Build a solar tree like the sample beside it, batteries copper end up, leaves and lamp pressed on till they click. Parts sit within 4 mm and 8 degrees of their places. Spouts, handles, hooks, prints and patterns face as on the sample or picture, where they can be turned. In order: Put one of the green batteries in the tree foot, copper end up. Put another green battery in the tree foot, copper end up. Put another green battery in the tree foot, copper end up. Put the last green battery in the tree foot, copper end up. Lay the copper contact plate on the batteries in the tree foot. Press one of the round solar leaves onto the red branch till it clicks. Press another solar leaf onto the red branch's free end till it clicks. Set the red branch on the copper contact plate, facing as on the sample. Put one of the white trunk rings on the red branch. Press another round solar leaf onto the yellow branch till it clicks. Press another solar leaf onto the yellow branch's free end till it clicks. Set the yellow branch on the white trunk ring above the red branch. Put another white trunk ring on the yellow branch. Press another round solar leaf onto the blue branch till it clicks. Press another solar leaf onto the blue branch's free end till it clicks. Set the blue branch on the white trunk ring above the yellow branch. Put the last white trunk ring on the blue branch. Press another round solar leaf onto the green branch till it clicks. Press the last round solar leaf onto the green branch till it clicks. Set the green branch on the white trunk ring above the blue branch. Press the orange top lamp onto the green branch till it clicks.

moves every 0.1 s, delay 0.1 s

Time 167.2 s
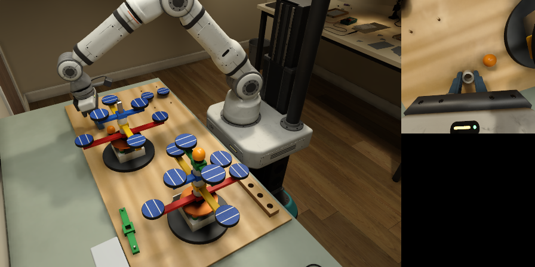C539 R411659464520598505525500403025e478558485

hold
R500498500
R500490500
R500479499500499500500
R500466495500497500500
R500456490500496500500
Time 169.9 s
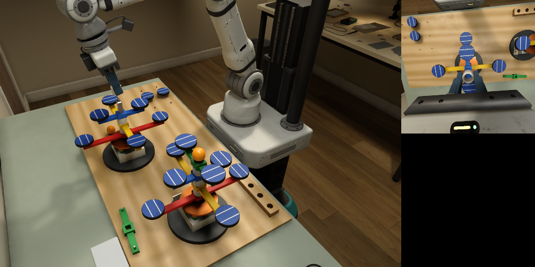C539 R441604428518598511550500413025e505545479

R500515501
R500513500
R500511500
R500511500
R500513500
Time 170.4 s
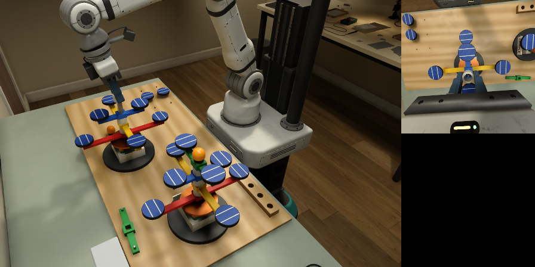C539 R441611428518598511550500413025e504545479

R500515500
R500515500
R500514500
R500511500
R500508500
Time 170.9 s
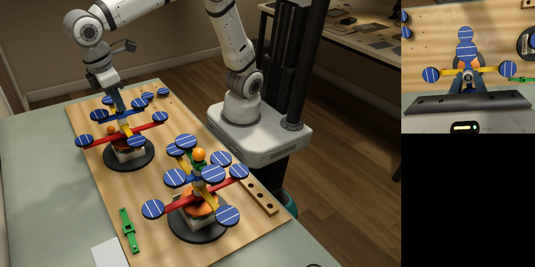C539 R441618428518598511550500413025e504545478

hold
hold
hold
R500501500500500500537
hold
hold
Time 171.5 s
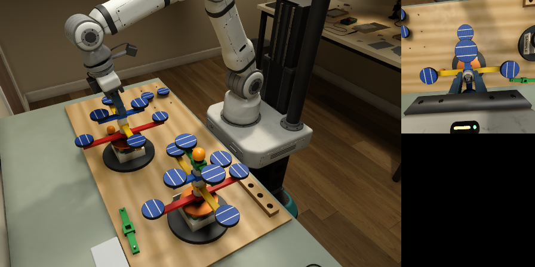C539 R441619428518598511550500413025e504545478

hold
hold
hold
hold
hold
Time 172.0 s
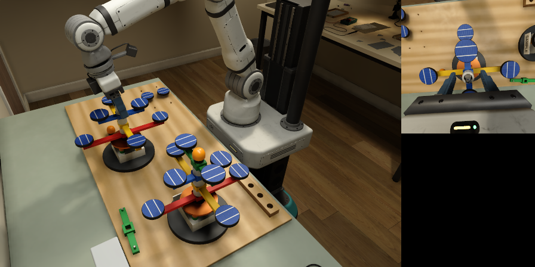C539 R441620428518598511550500413062e504545478

R500498500
R500489500
R502480503500501500500
R507474513500505500500
R513474525500509500500
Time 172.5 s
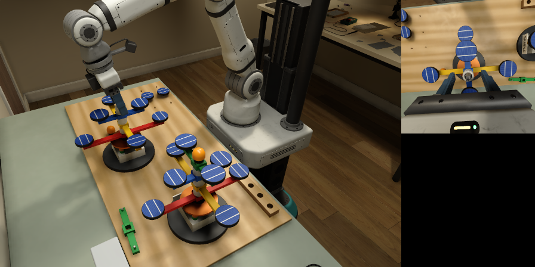C539 R441615429518598511549500413062e506544480

R517484538500511500500
R519497547500512500500
R516508551501512500500
R513513551501512500500
R510517550501512500500
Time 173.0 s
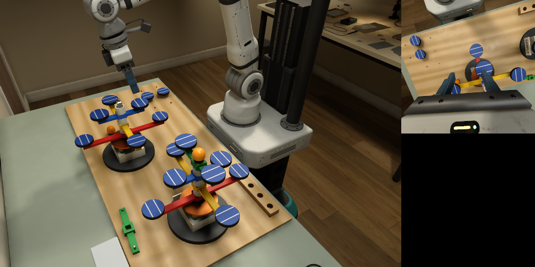C539 R450611451520598507530501405062e519538494

R508518550500512500500
R504520550500512500500
R501522550500512500500
R499525549501512500500
R497526548501512500500
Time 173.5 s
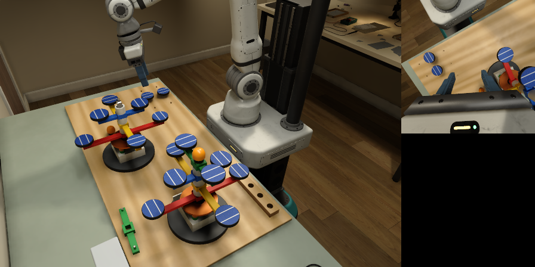C539 R452621477521598502509500400062e526536501

R494528546501512500500
R491529545501512500500
R489532542501512500500
R489535538500512500500
R489535530500511500500
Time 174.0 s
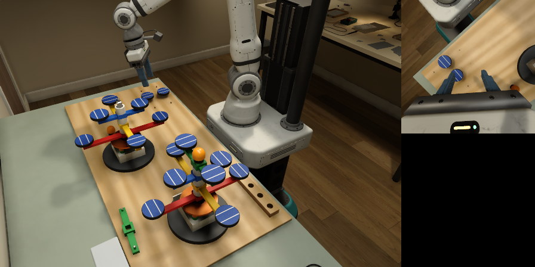C539 R449637500521598498487500401062e519537504

R491532522501509500500
R494526513501506501500
R497521506501504501500
R499511502
R499504501500501500500
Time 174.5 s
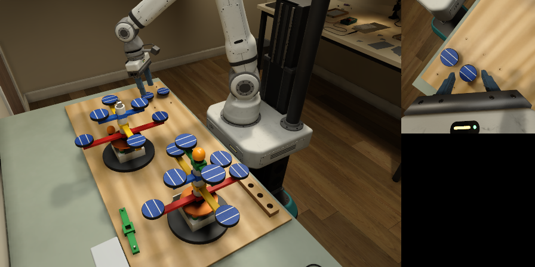C539 R446651508520598495475501403062e510540506

hold
hold
R500506499
R500512499
R500515499
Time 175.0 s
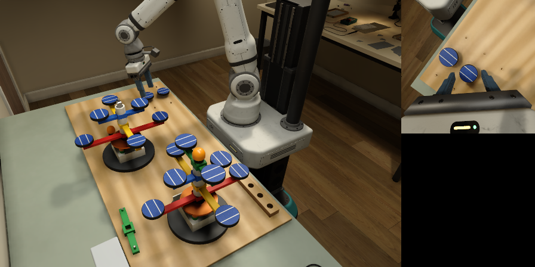C539 R446653508521598495474500403062e508540506

R500514500
R500511500
R500507500
R500503500
hold
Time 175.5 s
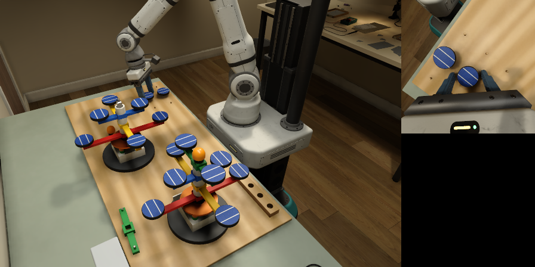C539 R446659508521598495474501403062e505541506

hold
R500500500500500500460
R500500500500500500460
R500500500500500500460
R500500500500500500460
R500500500500500500460
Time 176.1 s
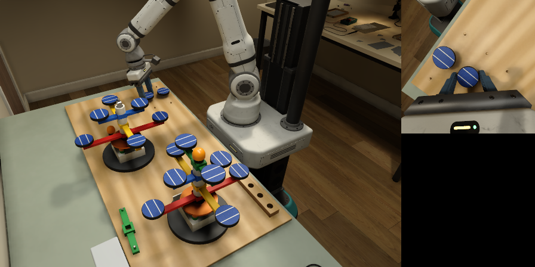C539 R446659508521598495474500403049e505541506

R500500500500500500490
R500498500500500500490
R499490497500500500490
R497481492
R494472479
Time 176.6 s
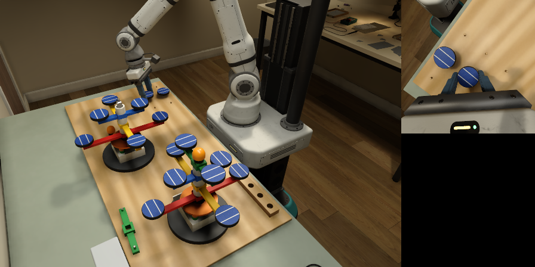C539 R445655507521598495474501403048e507540506

R492466467500501500500
R494462460
R497461457
R502462455499501500500
R505463454
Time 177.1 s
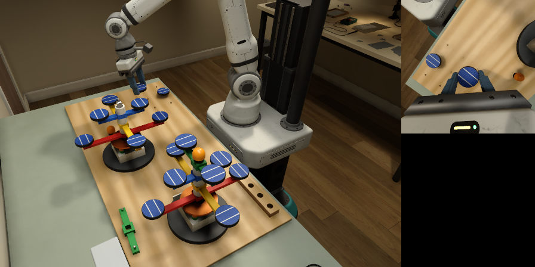C539 R443636487520598495473501404048e515538501

R508464454499501500500
R509466453
R510468452500501499500
R510470450500501499500
R510473449499501500500
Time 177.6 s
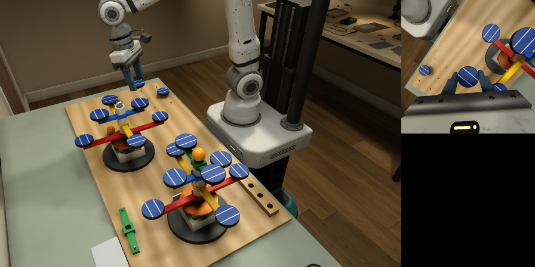C539 R447619462520598496471502404048e520537497

R510475448499501500500
R508478446
R506482444499501500500
R504487443
R502491442499501500500
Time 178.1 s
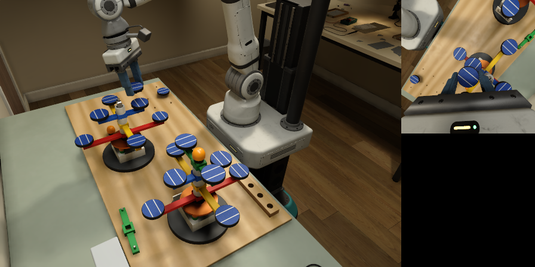C539 R451608434519598495470501405048e516539489

R499497441
R497503441500501499500
R496510443500502500500
R495516444
R494524447499501500500
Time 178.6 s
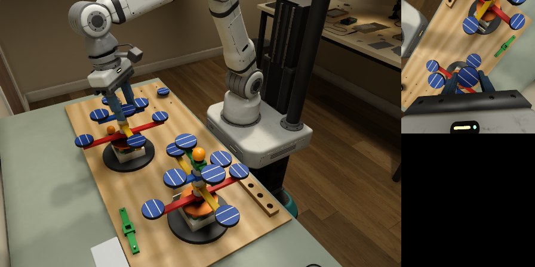C539 R450611404520598495468502405048e505547472

R493531450
R493538455499501500500
R494542460
R496546465
R498549470499501500500
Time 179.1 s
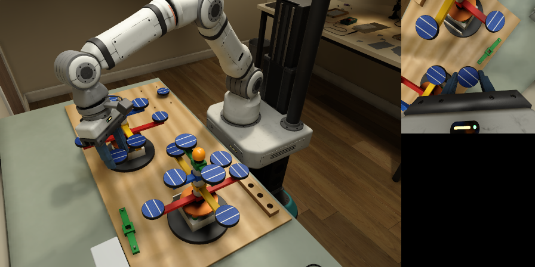C539 R447631381520598494467501406048e496559455

R500546476
R501539482
R501530488500501501500
R501522492
R501512496
